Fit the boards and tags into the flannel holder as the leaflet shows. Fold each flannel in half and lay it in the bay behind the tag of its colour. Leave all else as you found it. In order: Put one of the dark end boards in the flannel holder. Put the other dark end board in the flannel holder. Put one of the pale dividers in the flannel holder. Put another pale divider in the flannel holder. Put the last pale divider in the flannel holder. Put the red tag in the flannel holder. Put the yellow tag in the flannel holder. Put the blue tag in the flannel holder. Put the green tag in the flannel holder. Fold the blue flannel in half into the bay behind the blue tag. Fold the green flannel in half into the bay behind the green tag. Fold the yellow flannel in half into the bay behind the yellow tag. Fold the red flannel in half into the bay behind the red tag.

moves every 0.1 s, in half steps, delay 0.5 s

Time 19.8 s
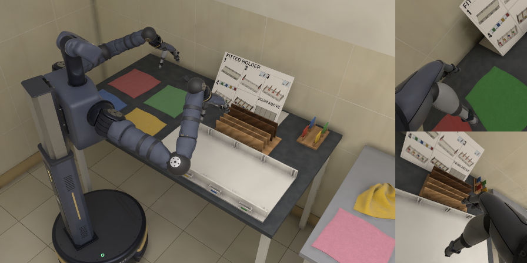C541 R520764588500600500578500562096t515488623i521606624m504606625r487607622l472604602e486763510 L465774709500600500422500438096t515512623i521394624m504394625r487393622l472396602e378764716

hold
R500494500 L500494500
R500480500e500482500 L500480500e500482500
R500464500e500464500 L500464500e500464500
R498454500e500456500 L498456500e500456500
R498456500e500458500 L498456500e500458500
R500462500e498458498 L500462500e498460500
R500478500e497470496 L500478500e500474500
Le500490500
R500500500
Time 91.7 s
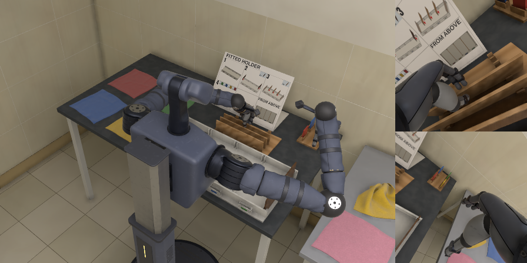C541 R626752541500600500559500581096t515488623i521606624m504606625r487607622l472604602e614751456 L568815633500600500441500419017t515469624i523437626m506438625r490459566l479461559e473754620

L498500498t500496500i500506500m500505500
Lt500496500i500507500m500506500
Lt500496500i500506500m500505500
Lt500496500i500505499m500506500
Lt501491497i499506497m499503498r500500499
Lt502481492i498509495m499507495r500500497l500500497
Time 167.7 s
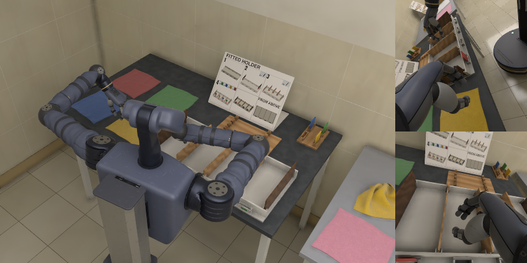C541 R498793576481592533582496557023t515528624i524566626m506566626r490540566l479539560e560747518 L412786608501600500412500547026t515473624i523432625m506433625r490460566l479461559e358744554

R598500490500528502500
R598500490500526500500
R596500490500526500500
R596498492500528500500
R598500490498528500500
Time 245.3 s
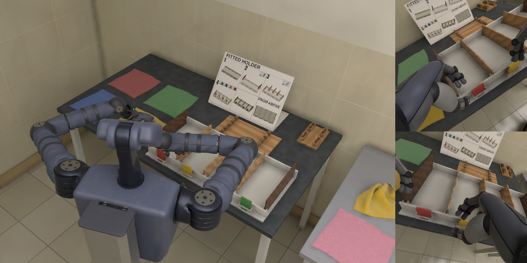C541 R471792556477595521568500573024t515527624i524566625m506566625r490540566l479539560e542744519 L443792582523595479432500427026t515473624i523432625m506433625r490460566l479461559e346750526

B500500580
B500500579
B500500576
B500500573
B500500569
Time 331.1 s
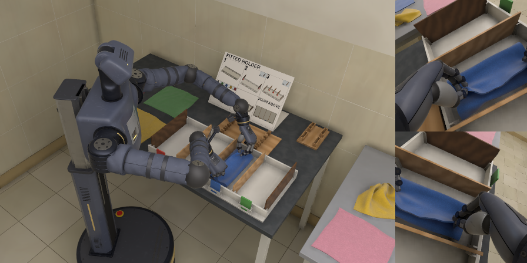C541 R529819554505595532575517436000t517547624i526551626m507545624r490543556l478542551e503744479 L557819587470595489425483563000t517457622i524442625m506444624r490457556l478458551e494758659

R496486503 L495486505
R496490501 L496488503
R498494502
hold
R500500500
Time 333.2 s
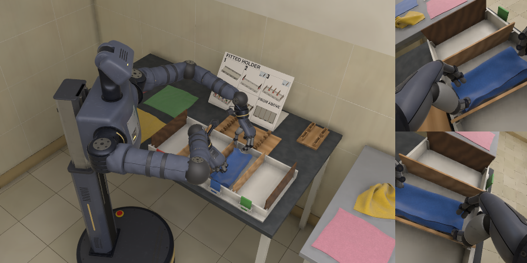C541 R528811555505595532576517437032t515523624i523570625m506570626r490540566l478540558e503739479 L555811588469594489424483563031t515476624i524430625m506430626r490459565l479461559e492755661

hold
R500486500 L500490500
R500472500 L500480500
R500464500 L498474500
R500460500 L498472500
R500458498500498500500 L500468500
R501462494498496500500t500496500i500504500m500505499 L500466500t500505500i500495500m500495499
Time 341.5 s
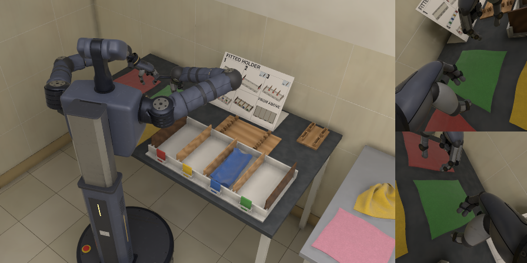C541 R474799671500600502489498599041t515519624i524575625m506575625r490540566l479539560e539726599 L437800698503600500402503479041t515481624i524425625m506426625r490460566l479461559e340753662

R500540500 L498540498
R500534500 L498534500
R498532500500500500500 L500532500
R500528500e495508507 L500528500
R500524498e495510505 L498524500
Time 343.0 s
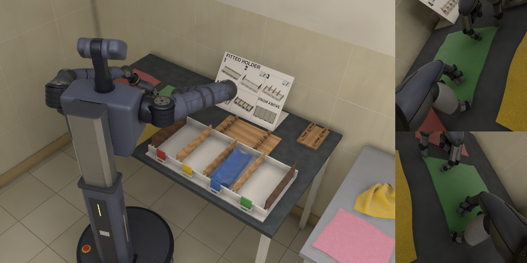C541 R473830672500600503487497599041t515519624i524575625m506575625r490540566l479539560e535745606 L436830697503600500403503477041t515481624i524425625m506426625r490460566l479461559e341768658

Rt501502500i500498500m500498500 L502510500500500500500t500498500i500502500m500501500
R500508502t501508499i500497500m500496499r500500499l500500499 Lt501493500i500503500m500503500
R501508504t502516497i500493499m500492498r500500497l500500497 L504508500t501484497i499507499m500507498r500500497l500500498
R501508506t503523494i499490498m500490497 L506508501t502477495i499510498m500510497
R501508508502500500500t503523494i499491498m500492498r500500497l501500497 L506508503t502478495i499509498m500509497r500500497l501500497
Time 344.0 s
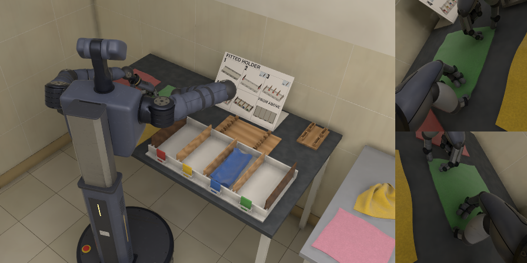C541 R472830673500600503487497599017t516535621i523567624m506565623r490540563l479539557e535745606 L437830697503600501403503477017t516465621i523433624m506434623r491460563l479461557e343769658

R501502504t500506499i499493499m500495500l500501498 L500502502500500500500t500495499i500508498m500504499l500499498
R501502504t500507498i499493498m499494499r500501498 L502504502t500494498i499508498m500505499r500499498l500499498
R501502504502500500500t500508497i499493498m499493498r499501498l500501499 L502502502500500498500t500493498i499508498m500505499
R501502506t501509497i499492498l500501499 L504502502i499508498r500499499l500499499
R501502506m500493497r500501499 L504502502t501491497i499508498m500504499r499498499
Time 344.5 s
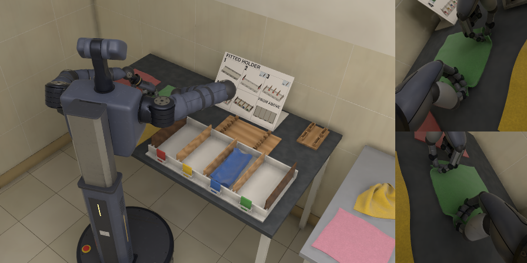C541 R472831674499600504487496599002t517543620i523561624m506560623r490540559l479540553e535746607 L438830698504600501403504477000t517455619i523440624m506443622r490460559l479460554e344769658

R501502506t501510497r500502499 L504502500t501490496i498508498l500499499
R501502506t501511496i499492497m500493497 L506502501500500498500t501489496i498508498m499504499
R501502508 L506502503i499509498r500499500
Lt501488495i499509497m500504499
R500502504t501512496 Lt501491497
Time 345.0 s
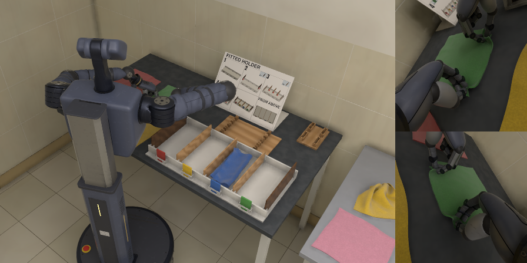C541 R472830675499600505488494599001t516543621i523559624m506558624r490542556l478542551e534746607 L439830698505600501403505477000t516456621i523443624m506448622r490459556l478459551e344770658

Lt501495498i499505498m500502499
Rm500493497 Lt501492497i499507497m500503498
Ri498491497m500492497 Li498508497m500504498
Rt501513495 Lt501491496
hold
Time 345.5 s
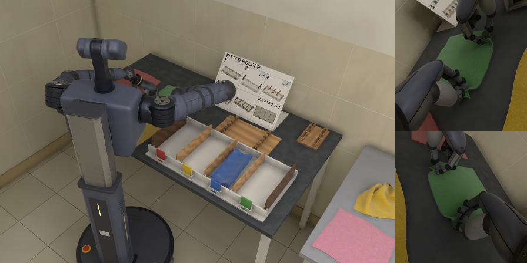C541 R472830676499600505488495599001t516542621i524559624m506558624r490543556l478542551e534746607 L440830698506600501403506477000t516451620i523447624m506450622r490457556l478458551e344770658

Rm499492496
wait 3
L502500500
L502496500m499504498
Ri499491497 L502494500t500500499i499502498m500498500r500501502l500501501
L500492502t499515503i501492500m500487502r500503504l501502505
L498492502t499526505i501486501m500480503r500502508l501503506
L498492500t498525505i501485501m500482503r500501507l501502506
L498494500500500502500i500490501
L496498500r500500502
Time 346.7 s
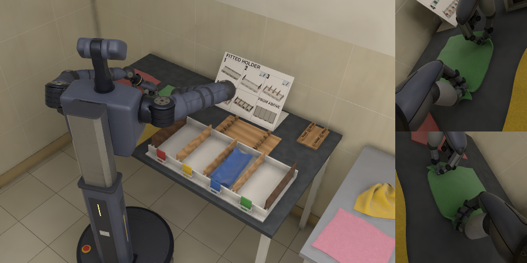C541 R472830676499600505488494599000t516542622i523558625m506557624r490543556l478542551e534746607 L440830698506600501403506477000t516451620i523445625m506450622r490458557l478458551e344770658

L494500499500500502500i499499500m500499500l500500501
L492500499r500500501
L494498499
L494500499500500502500
L494500499
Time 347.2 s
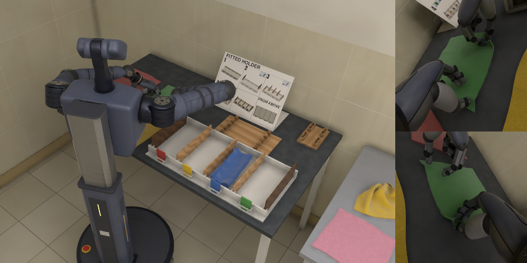C541 R472830676499600506488494599000t516542622i523558625m506557624r490543556l478542551e534746607 L439828698505600501403505477033t515477625i524429626m506429626r490460565l479461558e344768658

L494500499
hold
hold
hold
L502500500500498502500t500507500i500493500m500493500
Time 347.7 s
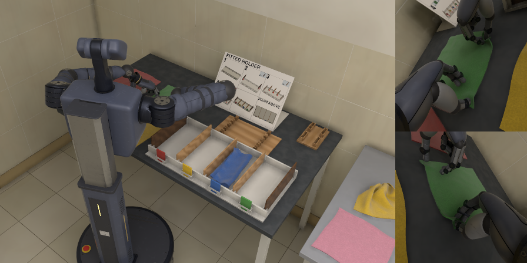C541 R472830676499600506488494599000t516542622i523558625m506557624r490543556l478542551e534746607 L438828698504600501403504477034t515478625i523429625m506429626r490460566l479461559e342768658

hold
L500500500500498500500
L500502500500496500500
hold
L502500500500498500500
L502502500500498500500
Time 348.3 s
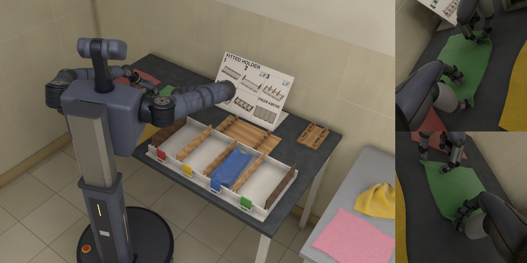C541 R472830676499600506488494599000t516542622i523558625m506557624r490543556l478542551e534746607 L437827698503600501403503477041t515481625i523425626m506425626r490460566l479461559e342768658

L500504500500498500500
L500508500e500496502
L500510500
L500508500
L500510500
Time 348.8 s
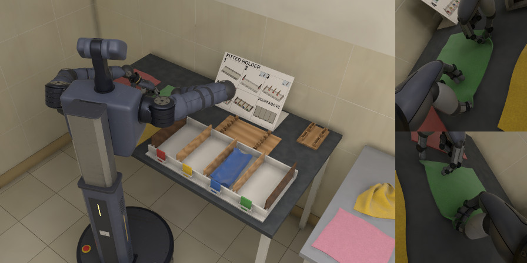C541 R472830676499600506488494599000t516542622i523558625m506557624r490543556l478542551e534746607 L437828698503600501403503474048t514485625i523422625m506422626r490460566l479461559e342768658

L500510502
L500512500
hold
Lt501499500
Lt502499499
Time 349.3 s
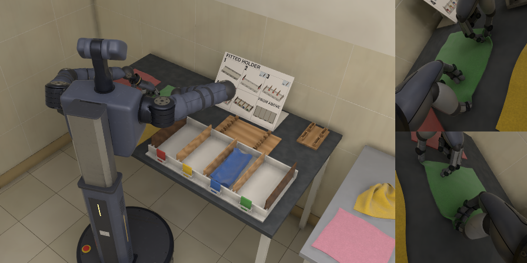C541 R472830676499600506488494599000t516542622i523558625m506557624r490543556l478542551e534746607 L437830697503600501404503473048t514485625i523422625m506422626r490460566l479461559e342768658

hold
hold
L500510502t501491500i500504500m500504499r500500499
L502510502t502484498i500507499m500507498r500500497l501499498
Lt502479497i499509499m500509498
L506510501t502478497i499508499m500507499r500500497l501500497
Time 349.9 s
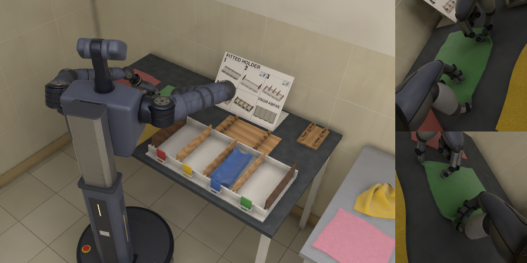C541 R472830676499600506488494599001t516542622i523558625m506557624r490543556l478542551e534746607 L438830697503600502404503474049t514486624i523422625m506422625r490460566l479461559e343768658

L508510501t501482497i499507499m500506499r500500497l500500498
L506508503498500498500t501486497i500507499m500506499r500500497l500500498
L504508502i500506499m500505499r500500497l500500498
Lt500496500m500504500r500500497l500499498
L502506500500500500500t500502501i500503500m500501501l500499498
L502506500m500501501r500499498l500499498
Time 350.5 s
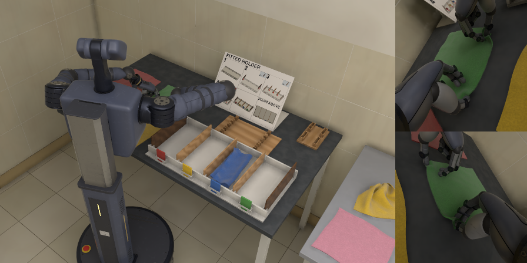C541 R472830676499600506488494599001t516542622i523558625m506557624r490543556l478542551e534746607 L438830698503600501404503473021t516468622i523432624m506433623r490460562l479461556e344768658

L502506500500500500500t500503502m500500501r500499498l500499498
L502506500m500500501r500499499
L502506500500500500500t500497500i500503500m500502500r499499499l500499499
L504508500t500495499i500503500m500503500r499498499
L504508500500500498500t500491497i500505499m500504499
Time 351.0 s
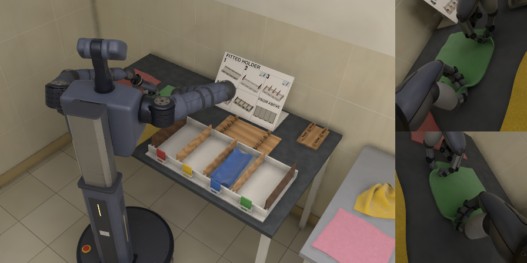C541 R472830676499600506488494599001t516542622i523558625m506557624r490543556l478542551e534746607 L440831698504600501404504473010t516462621i523437624m506438623r490460558l479460553e344769658

L504508502t501490497i500505499m500504499
L504508502t501490497i500505499m500505499
L504506500500500498500
L504506500t501491497i499504499m500504499
L504506502500500498500t501490497i499505499m500504499
L506506503
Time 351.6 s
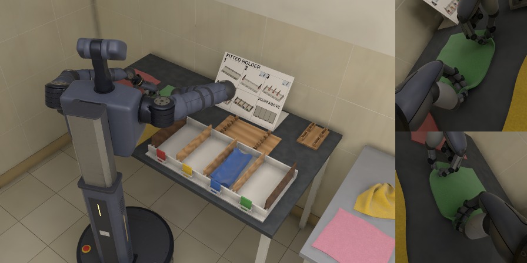C541 R472830676499600506488494599001t516542622i523558625m506557624r490543556l478542551e534746607 L441831698506600502404506473002t516459621i523442623m506442623r490457556l478458551e345769658

L506508503t501489496m499504498
L506508503t501488496i499506498m499505498
L506508501
hold
Lt501487495
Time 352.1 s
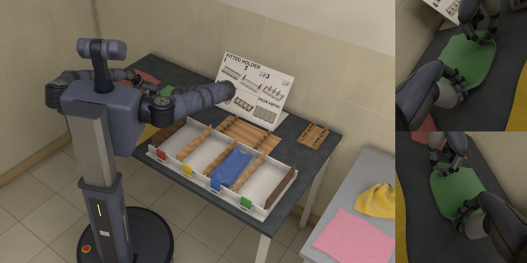C541 R472830676499600506488494599001t516542622i523558625m506557624r490543556l478542551e534746607 L442830699507600502404507473000t516460622i523443624m506445623r490457556l478458551e345770658

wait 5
R502498502 L504502502
R502492502 L504496502
R502486502 L504488500
R500482500t501514494 L502482500m500505498
R500482498 L498482500
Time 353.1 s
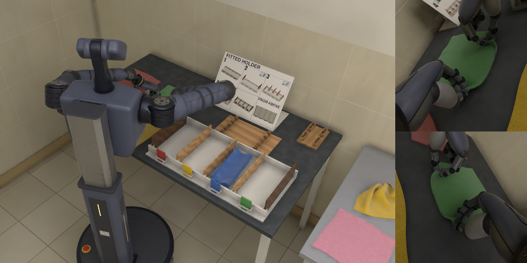C541 R472830676499600506488494599001t516542622i523558625m506557624r490543556l478542551e534746607 L442830699507600502404507473000t516460622i523444624m506446623r490457556l478458551e346770658

R500484500502502500500 L498482500500498500500
R502484502 L500482502i499506498
R502482500500504500500 L502480502498498500500
R502478500500506502500 L502478502498494498500
R502474502500508504500 L502474502496492498500t501487495
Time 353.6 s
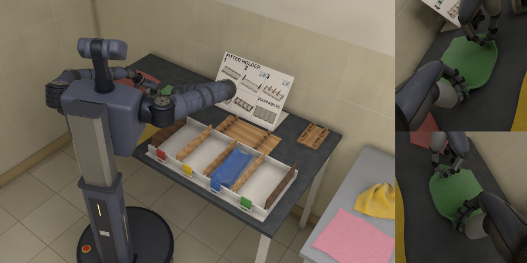C541 R472827676499600505488494599001t516542622i523559625m506557624r490543556l478542551e535744607 L443827699507600502404507473000t516459622i523444624m506445624r490457556l478458551e345768659

R503470504500510504500e504480497 L501470504496492500500
R505466505500512504500e504480497 L501468506496490500500
R508464503499516506500e505484493 L503464508494488497500e498490502
R507460505501518506500e505484493 L503458506494486497500e501476508
R505458505501518506500 L503458506494486499500e499470508
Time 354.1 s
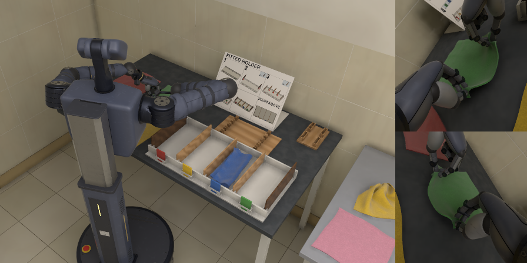C541 R473822676498600506492494599001t516542622i523559625m506557624r490543556l478542551e536742606 L443822699508600501405508470000t516459622i523444624m506445624r490457556l478458551e345767659

R505456505501518506500 L503456508494486497500e499478506
R507456505499518506500 L503456508492486497500e503480506
R507456505499518506500 L503456508492486497500
R507456505501518508500 L503456508494486497500
R507458505501518508500 L503456506494486499500
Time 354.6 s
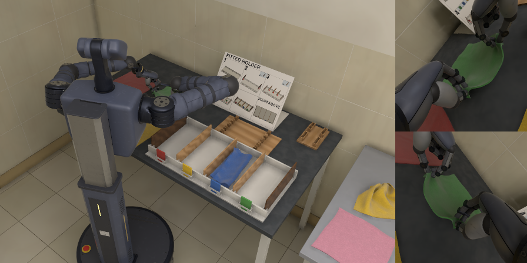C541 R474812678494600507506493600001t516542622i523559625m506557624r490543556l478542551e537738604 L444812701509600497409507459000t516459622i523444624m506445624r490457556l478458551e344762660

R507458505499518506500 L503456506494484499500
R507456505499518506500 L503456508494484497500
R505456505499518506500 L503456508492486497500
R506456503499518506500 L503456508492486499500
R507456505501518506500m499491496 L503456508494486499500
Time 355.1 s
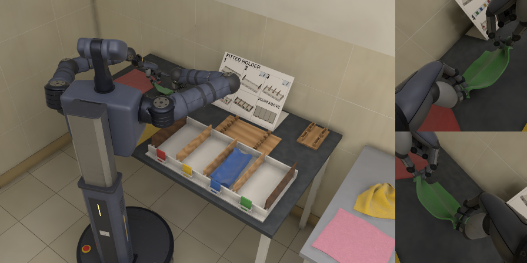C541 R476798679487599510526494596001t515542622i523558625m506557624r490543556l478542551e538732602 L445799703513599492417506445000t515459622i523444624m506445624r490457556l478458551e345755662

R507456505501518506500 L503456508494486497500
R507456505501518506500 L501458508494486497500e502474502
R505456505499518506500 L501456508494486497500e504472502
R505456505499518508500 L501456508494484497500e506476503
R501456504501516508500e494478501 L499456506494486499500e505476505
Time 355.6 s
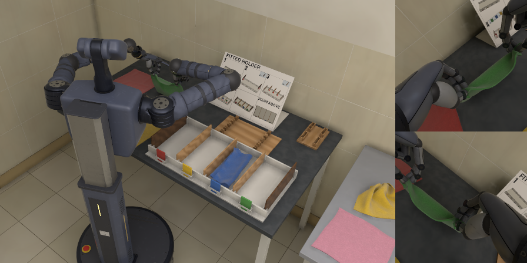C541 R478786681483598512542496590001t515542622i523558625m506557624r490543556l478542551e538728601 L446786706516598487426504433000t515459622i523444624m506445624r490457556l478458551e347749663

R488458502501512504500 L485458504494488499500e490478499
R470462500500508502500i498491497 L468460502496492498500
R456470499 L454470500498496500500
R450474498500502500500 L448474498
R450478498 L448478496500498500500
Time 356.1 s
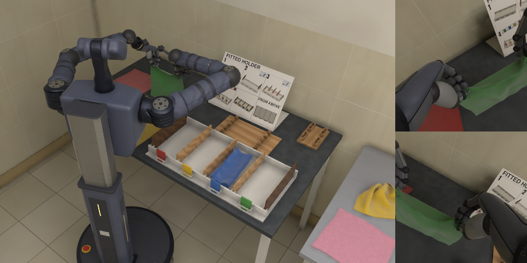C541 R479774682479596516557499582001t515542622i523558625m506557624r490543556l478542551e537723601 L446774708520597484436501423000t515459622i523444624m506445624r490457556l478458551e348742664

R450478498 L448478496
R450478498500498500500 L448478496
R448478496 L448478496
R448476496 L448476498
R450478498 L448476498
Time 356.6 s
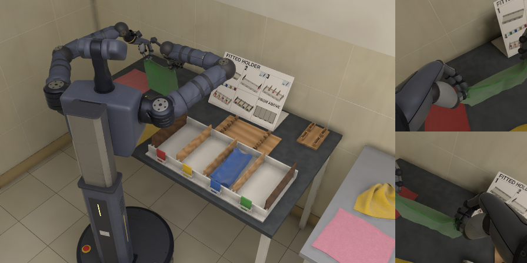C541 R469766682478596517561500579001t514542622i523558625m506557624r490543556l478542551e532718606 L436766708522596483439500421000t515459622i523444624m506445624r490457556l478458551e341740663

R450478498e463474522 L450478496e462486485
R450478496500498500500 L450478496500498500500
R450478496 L448478496
R450478498 L448478496
R452478498 L450478498
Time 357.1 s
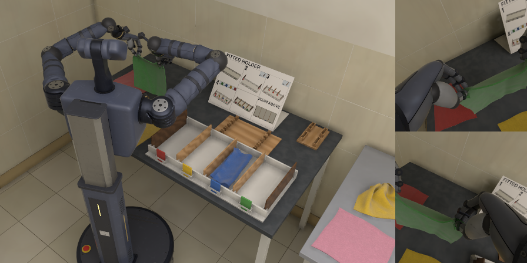C541 R454759682478596517560500580001t514542622i523558625m506557624r490543556l478542551e521712616 L420759707522596484440500420000t515459622i523444624m506445624r490457556l478458551e327738659

R454480496 L454480496
R460482497500498502500 L460480497
R466484498 L466482498500498500500
R472486499 L472488499
R478490499 L476490497
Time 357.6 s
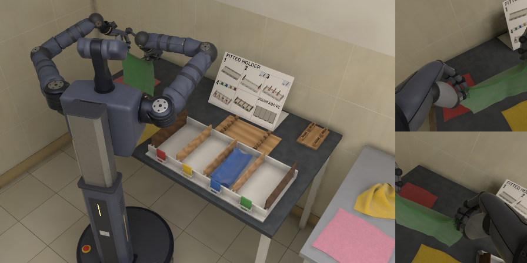C541 R440753681478596517560500580001t514542622i523558625m506557624r490543556l478542551e510707621 L406753706522596484441501420000t515459622i523444624m506445624r490457556l478458551e317736654

R482492498 L482492498
R488494499 L488494499
R494496499 L494496499
hold
hold
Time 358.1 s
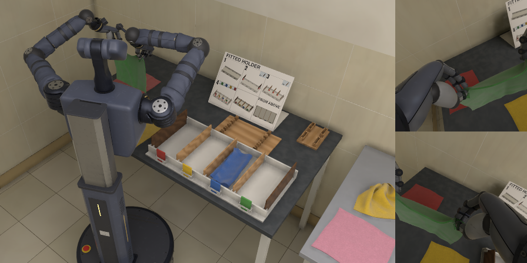C541 R430749681477596516559500581001t514542622i523558625m506557624r490543556l478542551e503704624 L396749705523596484441501419000t515459622i523444624m506445624r490457556l478458551e311735650

hold
hold
hold
hold
hold
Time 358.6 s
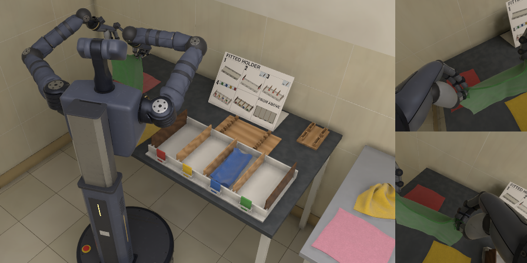C541 R429748680477596516559500581001t514542622i523558625m506557624r490543556l478542551e501703625 L395748705523596484441501419000t515459622i523444624m506445624r490457556l478458551e311735649

hold
L500500500
hold
B500500499
B500500495
